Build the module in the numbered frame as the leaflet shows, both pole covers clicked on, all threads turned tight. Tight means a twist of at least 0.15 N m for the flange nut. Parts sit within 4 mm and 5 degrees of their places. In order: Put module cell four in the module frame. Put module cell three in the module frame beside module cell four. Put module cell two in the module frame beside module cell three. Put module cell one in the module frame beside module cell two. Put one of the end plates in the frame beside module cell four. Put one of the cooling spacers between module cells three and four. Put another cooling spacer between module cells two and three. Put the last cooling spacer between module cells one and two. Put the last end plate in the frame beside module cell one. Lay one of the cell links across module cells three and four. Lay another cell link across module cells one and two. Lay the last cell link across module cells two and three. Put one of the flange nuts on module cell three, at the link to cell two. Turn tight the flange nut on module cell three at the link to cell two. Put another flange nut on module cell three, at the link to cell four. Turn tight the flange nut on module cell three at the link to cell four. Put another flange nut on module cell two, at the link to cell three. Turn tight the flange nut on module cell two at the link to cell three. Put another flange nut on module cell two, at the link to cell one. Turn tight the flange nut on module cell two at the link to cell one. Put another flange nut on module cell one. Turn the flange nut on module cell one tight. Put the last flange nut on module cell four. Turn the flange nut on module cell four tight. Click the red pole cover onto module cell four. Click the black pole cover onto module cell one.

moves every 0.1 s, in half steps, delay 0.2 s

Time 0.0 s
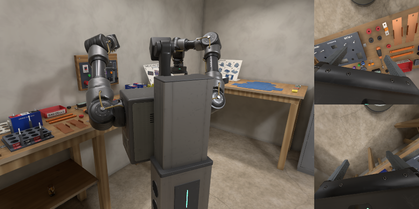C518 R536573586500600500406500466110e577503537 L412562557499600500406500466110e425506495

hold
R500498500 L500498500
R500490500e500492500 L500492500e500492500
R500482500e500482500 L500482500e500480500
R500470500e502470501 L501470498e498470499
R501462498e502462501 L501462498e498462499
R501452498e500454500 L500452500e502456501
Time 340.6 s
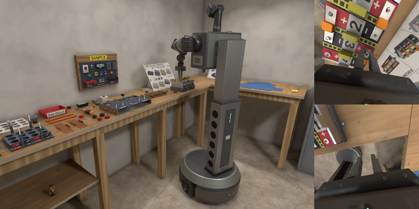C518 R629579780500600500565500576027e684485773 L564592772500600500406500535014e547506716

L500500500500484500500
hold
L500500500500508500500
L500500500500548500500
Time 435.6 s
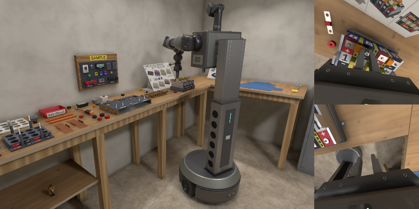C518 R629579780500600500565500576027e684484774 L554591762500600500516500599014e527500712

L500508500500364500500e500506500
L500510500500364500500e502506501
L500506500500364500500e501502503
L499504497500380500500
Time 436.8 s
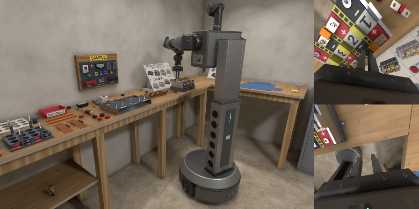C518 R629579780500600500565500576027e684484774 L555592762500600500402500521009e527501712

L498500499500626500500e512464503
L498500499499628502500
L498500499499628502500
L498500499499626502500e508482501
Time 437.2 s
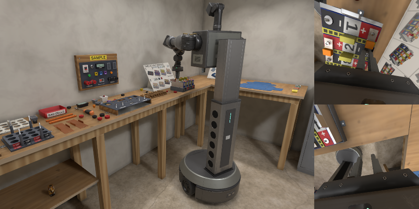C518 R629579780500600500565500576027e684484774 L555593762501600500435500576009e529495712

L498500499500626500500e506490500
L498500499500626500500e500502500
L498500499500628500500e500502500
L498500499500628500500e500498500
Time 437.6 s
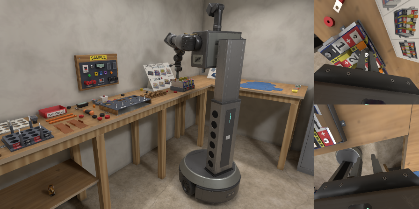C518 R629579780500600500565500576027e684485774 L555593762500600500523500597009e531493712

L498500499500626500500e500498500
L498500499500628500500e500498500
L498500499500626500500e500500500
L498500499500628500500e500502500
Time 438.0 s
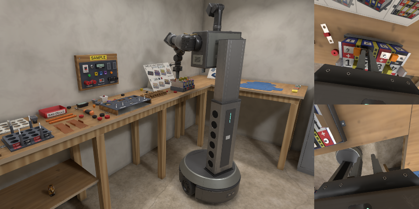C518 R629579780500600500565500576027e684484774 L555593762500600500588500548009e531493712

L498502499500626500500e500500500
L498502499500626500500e500500500
L498502499500628500500e500500500
L498502499500626500500e500500500
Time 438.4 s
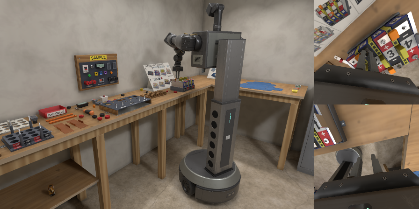C518 R629579780500600500565500576027e684485774 L555593762500600500597500477009e531493712

L498502499500626500500e502504501
L498502499500602500500e500506500
L498502499500558500500
hold
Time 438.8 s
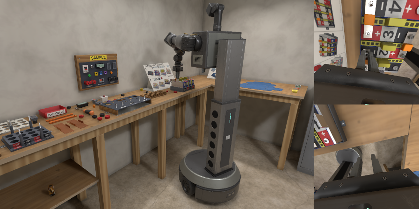C518 R629579780500600500565500576027e684485774 L555593762500600500549500413009e531493712

hold
hold
L498500499500500500510
L498500499500500500505
hold
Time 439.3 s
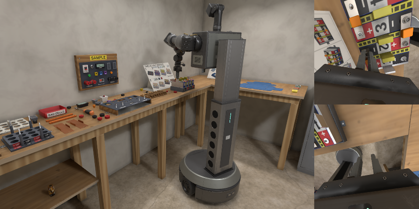C518 R629579780500600500565500576027e684485773 L555593762500600500534500406009e530493712

L500500500
hold
hold
L500500500500492500500
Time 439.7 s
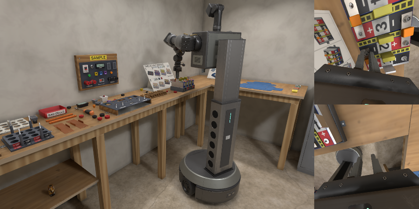C518 R629579780500600500565500576027e684485774 L554593762500600500534500406014e530493712

L500496500500450500500
L500494500500402500500
L501492498500374500500
L501492498500366500500
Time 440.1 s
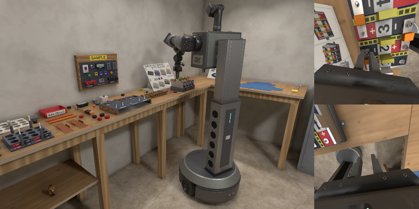C518 R629579780500600500565500576027e684485774 L554592762500600500568500427014e529495712

L500494500500366500500
L500498500500364500500e494520500
L500500500500366500500e500504500
L500498500500364500500e502492501
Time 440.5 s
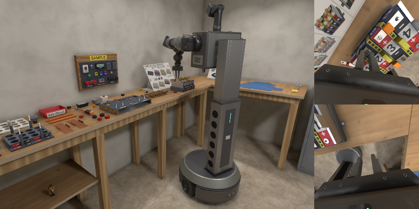C518 R629579780500600500565500576027e684485774 L555591762500600500600500507014e527500712

L501500498500364500500
L500500500500366500500e500502500
L500502500500364500500e499502502
L499498502500366500500e502494501
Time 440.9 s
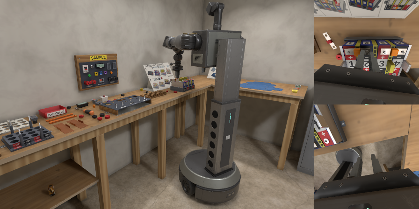C518 R629579780500600500565500576027e684484774 L554591762500600501557500582014e527501712

L501498498500364500500e499500502
L501500498500364500500e500500500
L499510497498366499500e504502500
L500512500498366499500e506508502
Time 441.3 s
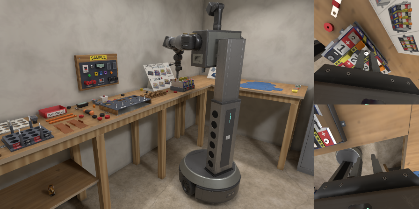C518 R629579780500600500565500576027e684484774 L555591762500600501472499596014e527500712

L499508502500364500500e501508503
L503506499500368500500e500506500
L501502498500394500500
L500498500500428500486
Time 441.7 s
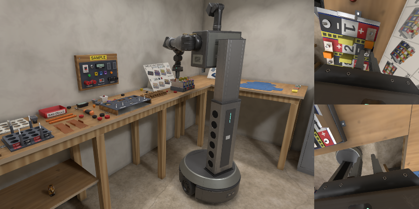C518 R629579780500600500565500576027e684485774 L555593762500600500413500549014e527501712

L498500499500462500500
hold
hold
L498498499500508500500
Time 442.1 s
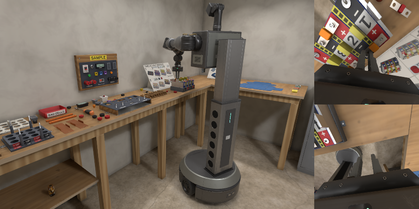C518 R629579780500600500565500576027e684484774 L555593762500600500401500517009e527503712

L498500499500546500500
L498500499500590500500e507470503
L498500499500620500500
L500500500502628501500
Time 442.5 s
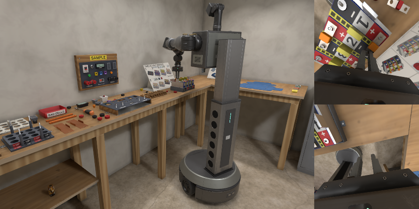C518 R629579780500600500565500576027e684484774 L555593762500600500414500551009e527501712

L500500500500628500500
L500500500500628500500
L498500499500626500500
L498500499502626501500e506486500
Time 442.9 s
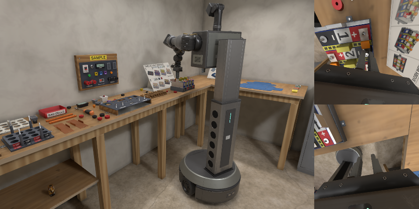C518 R629579780500600500565500576027e684484774 L555593762500600500472500596009e530495712

L498500499500626500500e500500500
L498500499500626500500e500502500
L498500499500626500500e500500500
L498500499502626501500e500500500
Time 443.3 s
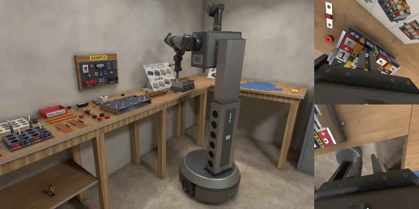C518 R629579780500600500565500576027e684485774 L555593762500600500552500585009e531493712

L498500499500626500500e500498500
L498500499500628500500e500502500
L498500499500626500500e500502500
L498500499500626500500e500498500
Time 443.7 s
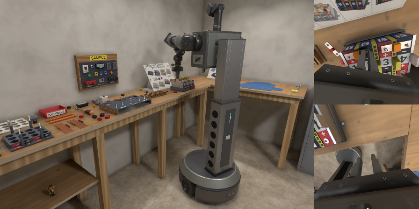C518 R629579780500600500565500576027e684485774 L555593762500600500600500508009e531493713

L498500499500626500500e500500500
L498500499500628500500e500500500
L498500499500628500500e500500500
L498500499500620500500e498496499
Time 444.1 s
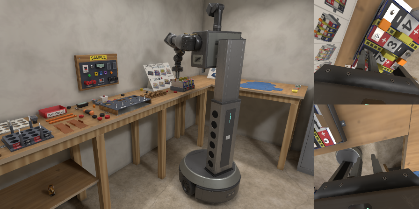C518 R629579780500600500565500576027e684485774 L555593762500600500579501439009e531493713

L498500499500580500500
hold
hold
hold
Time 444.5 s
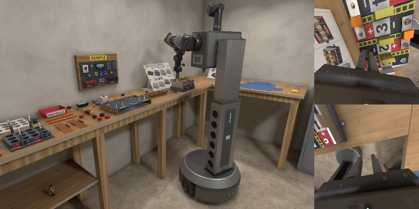C518 R629579780500600500565500576027e684484774 L555593762500600501534501406009e531492712

L498500499500500500510
L498500499500500500505
hold
hold
L500498500500492500500
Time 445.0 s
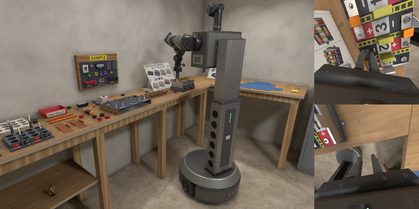C518 R629579780500600500565500576027e684484774 L554593762500600500534500406014e531492712

L500494500500450500500
L500492500500404500500
L501490498500374500500
L501490498500366500500
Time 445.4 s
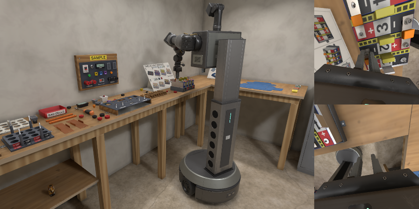C518 R629579780500600500565500576027e684484774 L554592762500600501552501414014e530494712

L500492500500364500500
L500498500500364500500e492526499
L500500500500366500500e500516500
L500500500500366500500e500502500
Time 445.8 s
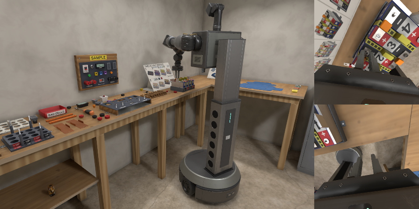C518 R629579780500600500565500576027e684484774 L554591762500600500599500485014e527499712

L501500498500366500500e501496503
L501502498500366500500e500500500
L500496500500366500500e499500502
L501502498498364499500e502502501
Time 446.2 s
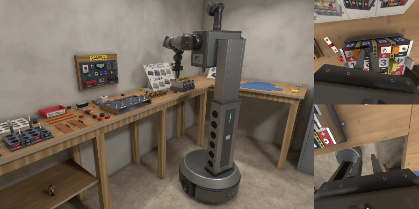C518 R629579780500600500565500576027e684484774 L555591762500600500574500567014e527499712

L500498500500364500500e499498502
L501504498500366500500e501500503
L500506500500364500500e499506502
L500512500500364500500e503508503
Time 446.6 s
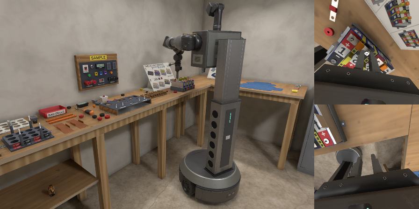C518 R629579780500600500565500576027e684484774 L555591762500600500483499599014e527500712

L501514498500364500500e501512503
L499502502500370500500e500504500
L500500500500394500500e501498503
L500500500500426500486
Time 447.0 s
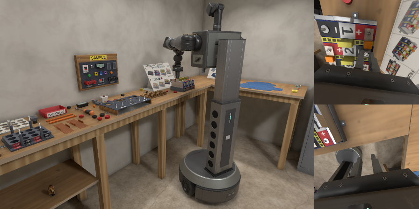C518 R629579780500600500565500576027e684484774 L555593762500600501419499558014e527501712

L500498500500462500500
hold
hold
L498502499500508500500
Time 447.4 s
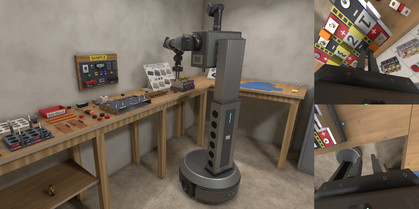C518 R629579780500600500565500576027e684484774 L555593762500600500402500518009e528502712

L498502499500546500500
L498502499500590500500e508476501
L498502499500620500500
L498502499499628502500
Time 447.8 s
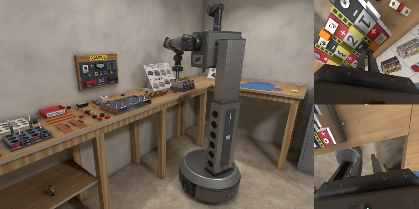C518 R629579780500600500565500576027e684484774 L555593762500600500410500543009e528500712

L498502499499626502500
L498502499500626500500
L498502499500626500500e508482501
L498502499500626500500e506488500
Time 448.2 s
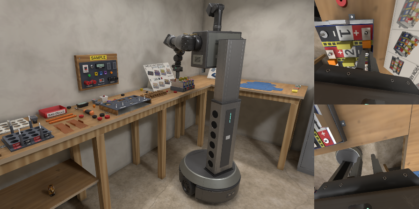C518 R629579780500600500565500576027e684485774 L555593762500600500471500596009e530494712

L498502499500628500500e500498500
L498502499500628500500e500502500
L498502499500626500500e496506500
L497502501500626500500e502500501
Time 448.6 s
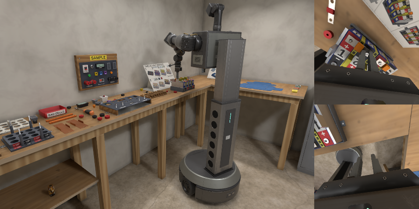C518 R629579780500600500565500576027e684484774 L555593762500600500543500590009e531493712

L497502501500628500500e500500500
L497502501500626500500e500500500
L497502501500626500500e494504500
L497502501500626500500e494504500
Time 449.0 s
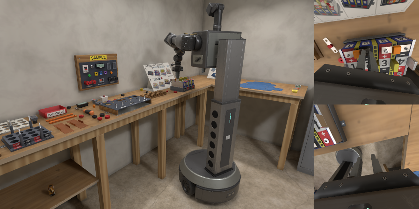C518 R629579780500600500565500576027e684485774 L555593762500600500598500518009e531493713

L498502499500626500500e500500500
L498502499500628500500e500500500
L498502499500628500500e498498499
L498502499500620500500e498498499
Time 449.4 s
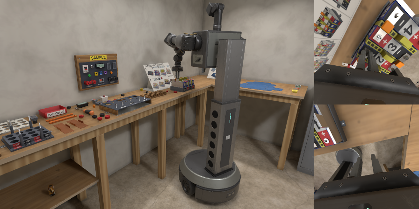C518 R629579780500600500565500576027e684485774 L555593762499600500580501440009e531493712

L500502500500580500500
hold
L500502500498508499500
hold
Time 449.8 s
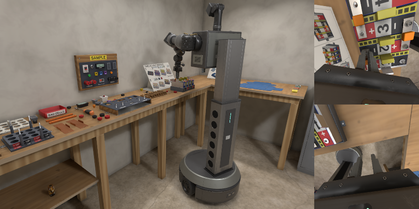C518 R629579780500600500565500576027e684485774 L555593762500600501535501406009e531492712

hold
hold
L498502499500498500510
L498502499500498500505
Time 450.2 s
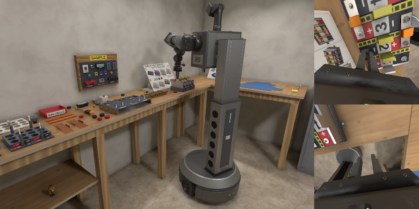C518 R629579780500600500565500576027e684485774 L555593762500600500534500406009e531493713

hold
hold
hold
hold
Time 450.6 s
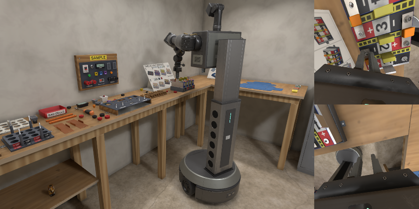C518 R629579780500600500565500576027e684485774 L554593762500600500534500406014e531493712

L502496501500474500500
L502494501500426500500
L500492500500384500500
L499490497500368500500
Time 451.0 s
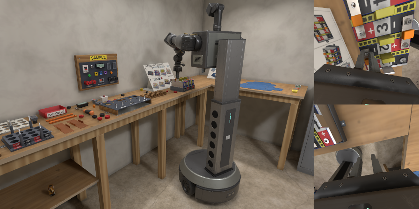C518 R629579780500600500565500576027e684484774 L555593762500600500552500414014e530494712

L500490500500366500500
L500496500500366500500
L500500500500366500500e494518500
L501500498499364502500e502504501
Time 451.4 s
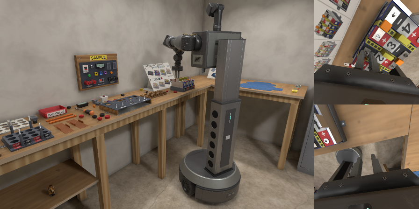C518 R629579780500600500565500576027e684484774 L555591762500600500599500485014e527499712

L500500500499364502500e506496502
L501500498500366500500e502502501
L500498500500366500500e498500499
L500500500500366500500e499500502
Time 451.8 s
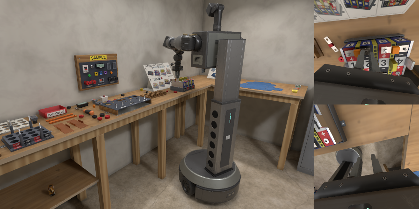C518 R629578780500600500565500576027e684484774 L555591762500600500566500575014e527500712

L501504498500366500500e500500500
L500498500500366500500e498498499
L500504500500364500500e500502500
L500512500500364500500e502510501
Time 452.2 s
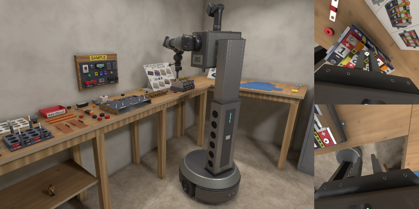C518 R629579780500600500565500576027e684484774 L555591762500600500483500599014e527500712

L500514500500364500500e502512501
L500508500500366500500e500512500
L500502500500382500500e500504500
L501500498500410500500e500496500
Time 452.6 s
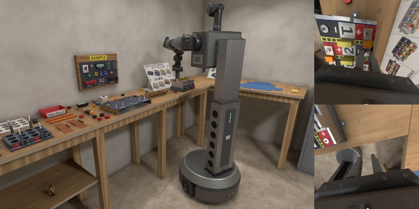C518 R629579780500600500565500576027e684484774 L555593762500600500419500558014e527502712

L498500499500446500486
L500498500500474500500
L500500500
hold
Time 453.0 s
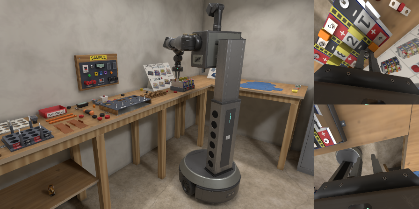C518 R629579780500600500565500576027e684484774 L555593762500600500401500517009e527502712

L498500499500524500500
L498500499500568500500
L498500499500608500500
L498500499500626500500e512464503
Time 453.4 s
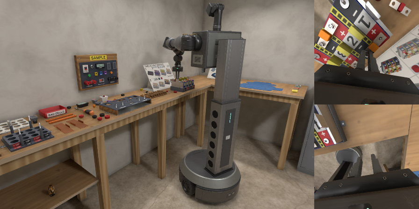C518 R629579780500600500565500576027e684484774 L555593762500600500406500534009e528501712

L498500499500628500500
L498500499499626502500
L498500499499628502500e510478502
L498500499500626500500e508490501
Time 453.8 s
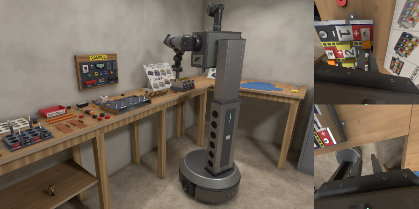C518 R629579780500600500565500576027e684485774 L555593762500600500471500596009e530495712

L498500499500628500500e500498500
L498500499500626500500e502502501
L498500499500626500500e502502501
L498500499500626500500e500500500
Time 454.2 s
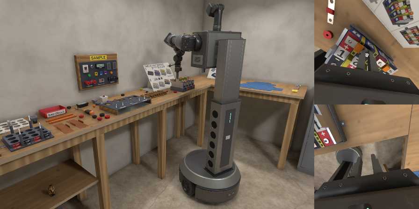C518 R629579780500600500565500576027e684484774 L555593762500600500543500590009e531493713

L498500499500628500500e500500500
L498500499500626500500e500500500
L498500499500626500500e500500500
L498500499500628500500e500498500
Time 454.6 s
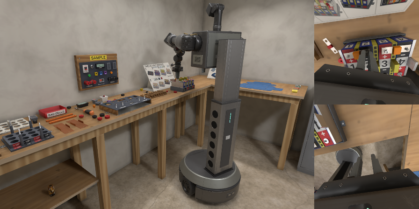C518 R629579780500600500565500576027e684484774 L555593762500600500598500519009e531493713

L498500499500626500500e500498500
L498500499500626500500e500502500
L498500499500626500500e500498500
L498500499500626500500e500498500
